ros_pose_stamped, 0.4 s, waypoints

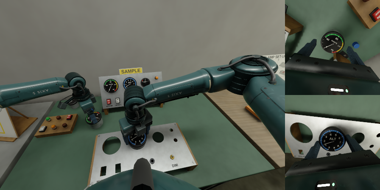R 340 22 114, -1 0 -100, 48 -88 0, 83. L 478 271 86, 0 0 -100, 81 59 0, 99. Base. Head 0 40. Camera 114 0 526, 77 0 -64, 0 -100 0
right_pose: {position: {x: 0.3399, y: 0.0221, z: 0.1139}, orientation: {x: -0.969, y: -0.248, z: 0.002, w: 0.001}}
right_gripper: {position: 0.0831}
left_pose: {position: {x: 0.4781, y: 0.2712, z: 0.0861}, orientation: {x: 0.451, y: 0.892, z: -0.002, w: 0.000}}
left_gripper: {position: 0.0990}
base: {forward: 0.0000, left: 0.0000, turn_left: 0.000}
head: {pan: -0.002, tilt: 0.698}

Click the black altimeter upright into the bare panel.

right_pose: {position: {x: 0.3399, y: 0.0218, z: 0.0890}, orientation: {x: -0.969, y: -0.248, z: 0.002, w: 0.000}}
right_gripper: {position: 0.0731}
left_pose: {position: {x: 0.4781, y: 0.2711, z: 0.0865}, orientation: {x: 0.451, y: 0.892, z: -0.002, w: 0.001}}
base: {forward: 0.0002, left: -0.0002, turn_left: 0.000}
